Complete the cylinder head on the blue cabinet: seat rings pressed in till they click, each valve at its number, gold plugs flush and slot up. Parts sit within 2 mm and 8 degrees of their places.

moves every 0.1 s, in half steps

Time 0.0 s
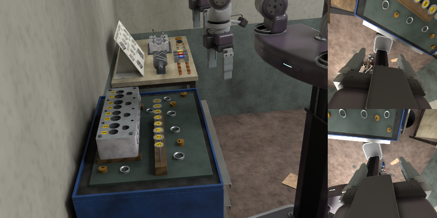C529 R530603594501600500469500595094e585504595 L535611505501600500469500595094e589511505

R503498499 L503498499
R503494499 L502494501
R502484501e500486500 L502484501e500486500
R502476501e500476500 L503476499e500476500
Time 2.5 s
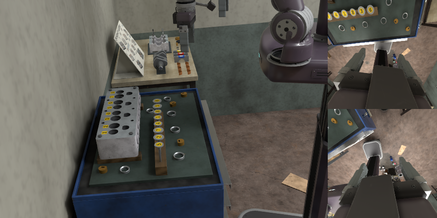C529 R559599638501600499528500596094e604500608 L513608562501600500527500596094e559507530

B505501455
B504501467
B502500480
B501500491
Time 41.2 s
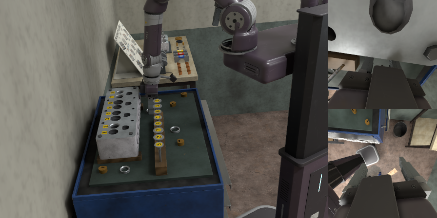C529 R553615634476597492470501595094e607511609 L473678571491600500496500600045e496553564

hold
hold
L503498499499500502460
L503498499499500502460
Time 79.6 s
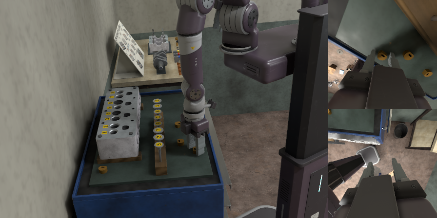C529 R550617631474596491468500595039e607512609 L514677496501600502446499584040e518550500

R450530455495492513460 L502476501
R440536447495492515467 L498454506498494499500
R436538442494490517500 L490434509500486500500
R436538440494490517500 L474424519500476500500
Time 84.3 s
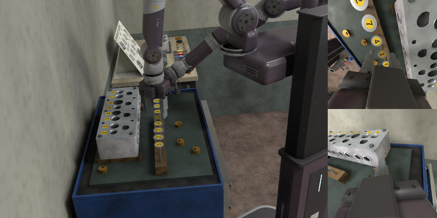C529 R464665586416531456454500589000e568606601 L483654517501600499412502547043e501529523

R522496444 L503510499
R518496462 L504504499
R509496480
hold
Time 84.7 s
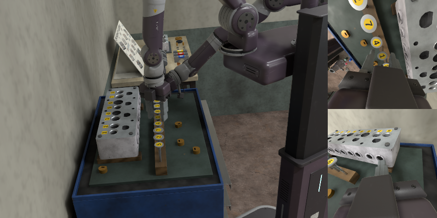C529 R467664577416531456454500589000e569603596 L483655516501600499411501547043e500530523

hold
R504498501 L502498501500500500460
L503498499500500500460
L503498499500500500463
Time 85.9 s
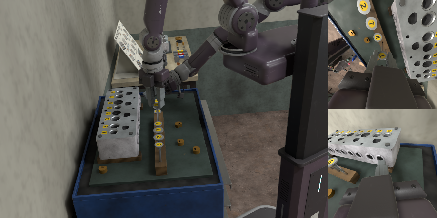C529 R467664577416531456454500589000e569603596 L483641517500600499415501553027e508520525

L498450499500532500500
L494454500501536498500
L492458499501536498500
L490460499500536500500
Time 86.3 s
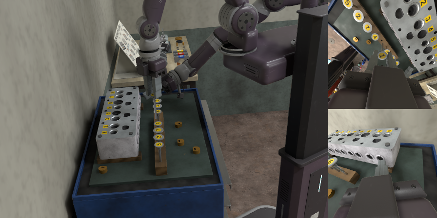C529 R467664577416531456454500589000e569603596 L481632517501600499431501573027e514514528

L487460500500536500500
L483462500500536500500
L475472500502536501500
L469484498502536501500
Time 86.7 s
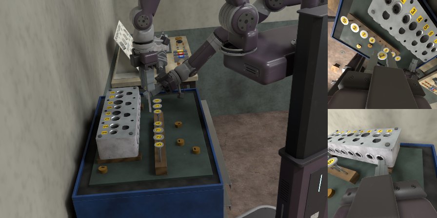C529 R467664577416531456454500589000e569603596 L476626517500600500453500588027e517512529

L465500496500536500500
L463512498500536500500
L468522500500536500500
L477528498499536502500
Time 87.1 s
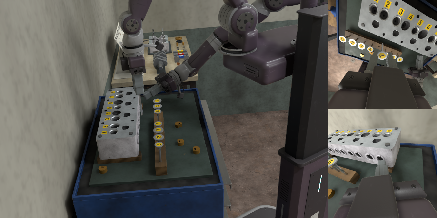C529 R466664577416531456454500589000e569603596 L468629516501600500479500598027e511515528

L487530500499532502500
L496528501499526502500
L500522500499518502500
L500520500
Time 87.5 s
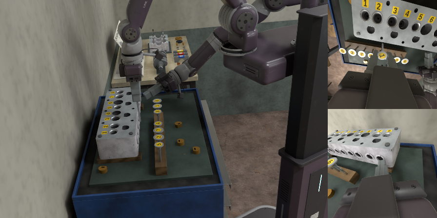C529 R467664577416531456454500589000e569603596 L467635516500600500496500600027e506520527

L480508497500502500500
L458500498
L446500498
L444508497
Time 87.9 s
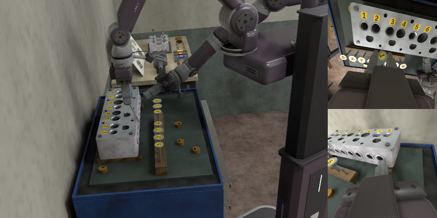C529 R467664577416531456454500589000e569603596 L457637516501600500496500600027e501524527

L448518497
L454524497
L459528496
L465532498
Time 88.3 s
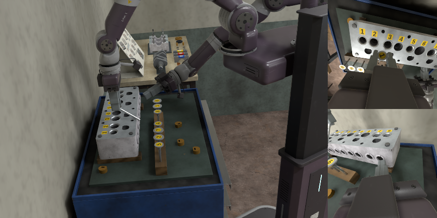C529 R467664577416531456454500589000e569603596 L447643515501600500496500600027e494532526

L473534499
L479534499
L485528499
L490520499
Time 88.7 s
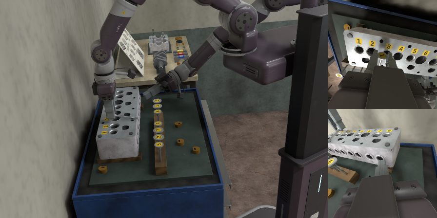C529 R466664577416531456454500589000e569603596 L443649515501600500496500600027e489539526

L496510499
hold
hold
hold
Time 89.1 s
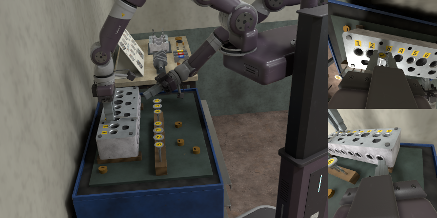C529 R467664577416531456454500589000e569603596 L442651515500600500496500600027e488541526

hold
hold
L504496499
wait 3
Re492494499 L503496499
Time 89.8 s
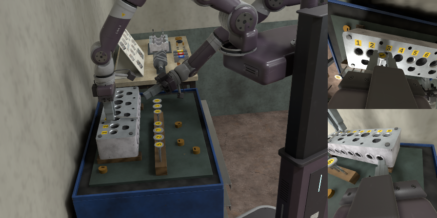C529 R467664577416531456454500589000e569603596 L442651515500600500496500600027e488541526

Re485484499
Re478478501 Le498506499
Re476478502 Le496504499
Re478480503 Le494502498
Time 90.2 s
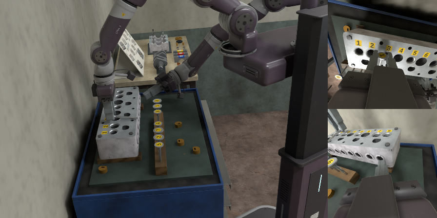C529 R467664577416531456454500589000e565598596 L442651515500600500496500600027e488541526

R503498497e481484500 Le494502498
R504498489500504500500e488490492
R505498479500506500500
R505498466499510502500
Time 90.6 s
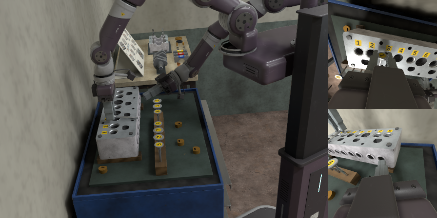C529 R467664575415531458456500590000e563595595 L442651515500600500496500600027e488540525

R506498460499512502500
R505496466500512500500
R506498477500508500500
R504498489500504500500
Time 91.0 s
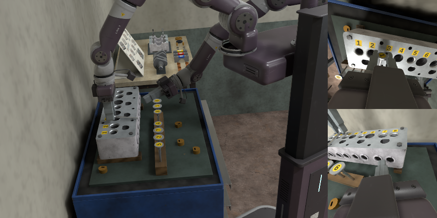C529 R467664569412531465463500593000e563593588 L442651515500600500496500600027e488540525

hold
hold
hold
hold
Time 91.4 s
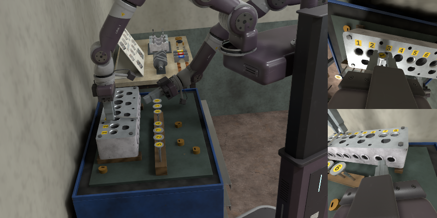C529 R467665568411531465463500593000e563593588 L442651515500600500496500600027e488540525

L501490504500504500500
L498484512500512500500
L488482530500528500500
R504498499 L479482548500546500500
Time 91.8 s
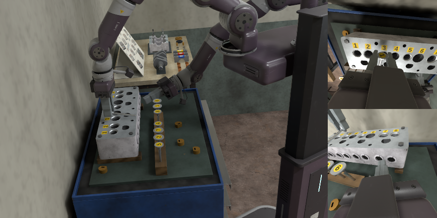C529 R467665568411531465463500593000e563593588 L440648519500600500511500599027e488539528

L470486568500566500500
L464490581500580500500
L459494587500584500500
L457496589500586500500
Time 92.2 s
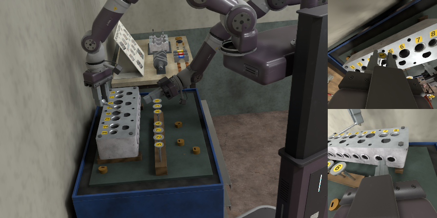C529 R467665568411531465463500593000e563593588 L433647534500600499557500582027e485542537

L459500587500586500500
L460500584501582503500
L467504571501572503500
L474506557502558501500
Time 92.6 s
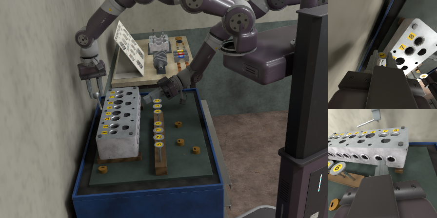C529 R467665568411531465463500593000e563593588 L423648553500600500595500530027e481549547

L485510537500538500500
L493510521499518502500
L499506508501506503500
hold
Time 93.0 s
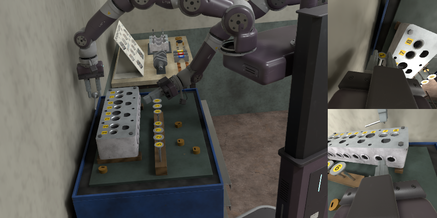C529 R467665568411531465463500593000e563593588 L421650558499600500598500518027e480554550

L505496498500500500500
hold
hold
R504496512500496500500e504510512 L503506499
R503496527500492500500e506516525 L501518496
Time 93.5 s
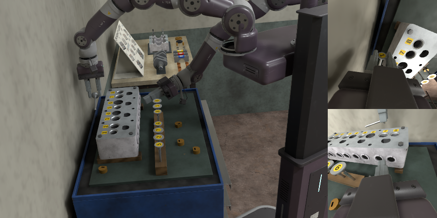C529 R467665569412531464462500593000e564594589 L421650557500600500598500518027e480555550

R496496549500490500500 L503538497
R488498570500490500500 L504556499
R483496579500490500500 L502564501
R484500577500492500500 L503568499
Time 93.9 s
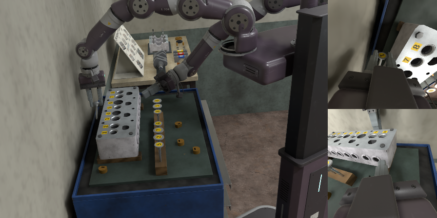C529 R464664582415531458456500590000e564599599 L421662557500600500598500518027e478563550

R486498559 L503564497
R492498535 L503556497
R499496515 L503538497
L504520499500496500500
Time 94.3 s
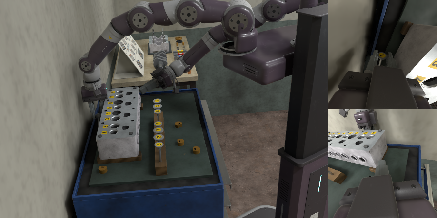C529 R461665591416531456454501589000e566606604 L421674557500600500598500518027e476574550

L502506501500482500500
L501500503500466500500
L503498503502452501500
L503496503502440501500
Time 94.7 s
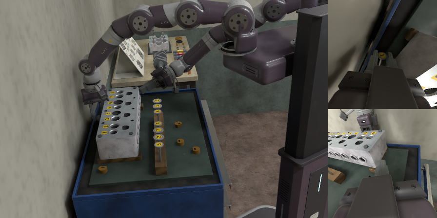C529 R462665591415531456454500589000e566606604 L421676558500600500592500539027e476576551

L506496502500432500500
L509496503500430500500
L511496504500426500500
L513496505502426501500
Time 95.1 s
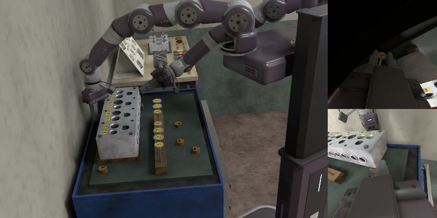C529 R462665591415531456454500589000e566606604 L421676558500600500560500580027e476575551

L515496505502430501500
L515496505500436500500
L514498503500446500500
L511496499500458500500
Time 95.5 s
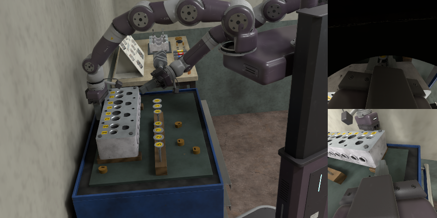C529 R462665591415531456454500589000e566606604 L424676559500600500517500598027e477573552

L509496486500476500500
L507498468
L506496453500502500500
L505496443500504500500
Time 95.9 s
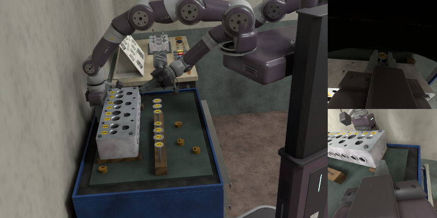C529 R462665591415531456454500589000e566606604 L424676554500600500507500600027e477571548

L505496438500506500500
L507498437500506500500
L506496439500504500500
L507496443498504499500
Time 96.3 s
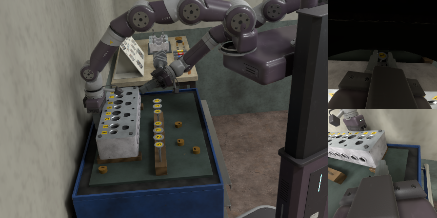C529 R462665591415531456454500589000e566606604 L425676542500600501511499599027e477570540

L506496451498504499500
L506498460500506500500
L501496473499518502500
L496496486499534502500
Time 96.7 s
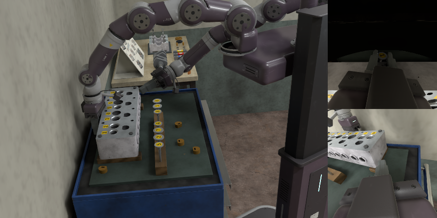C529 R462665591415531456454500589000e566606604 L425676532500600500518500598027e477570536

L494496492498548499500
L494498492498558499500
L494498492500564500500
L495496490500568500500
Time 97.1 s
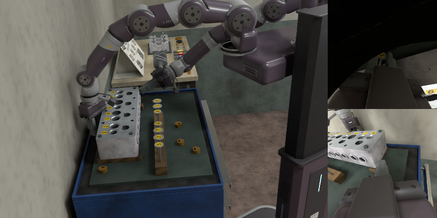C529 R462665591415531456454500589000e566606604 L423676531500600500551500586027e476573535

L498496489500572500500
L499496489499572502500
L503496491499568502500
L505496491498562499500
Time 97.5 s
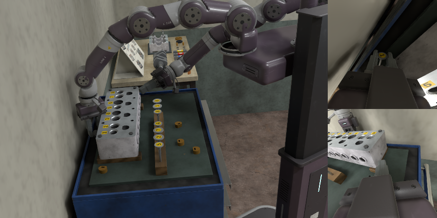C529 R462665591415531456454500589000e566606604 L422676529500600500590500544027e476573533

L507496492498552499500
L506498494500542500500
L506498496500524500500
L505496498500508500500
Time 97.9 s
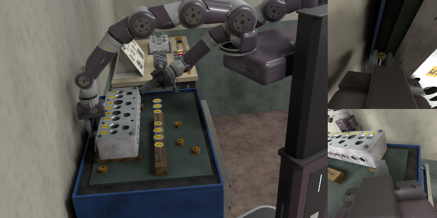C529 R462665591415531456454500589000e566606604 L423676527500600500599500516027e477573533

hold
hold
hold
R512492496503498497500 L502486501
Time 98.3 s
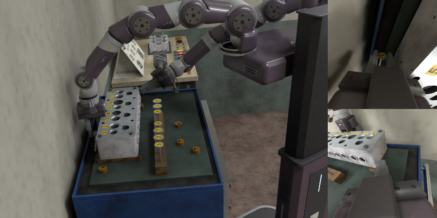C529 R462665591416531456454500589000e566606604 L423675527500600500599500515027e477573533

R525488490505496491500 L503470499
R543478481510494484500 L504444499
R562472475512492479500 L507420498
R572466470515490476500 L507400498
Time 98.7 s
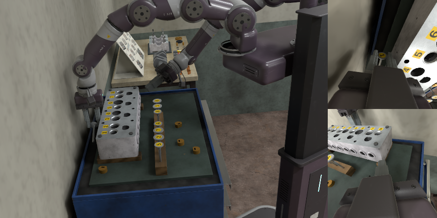C529 R471661588422544455451500587000e563588604 L423663527500600500599500515027e478564533

R578464470516488472500 L509392503
R579464474517488470500 L523402525
R577462480516490472500 L540420550501502498500
R573458491517494474500 L555448572501504498500
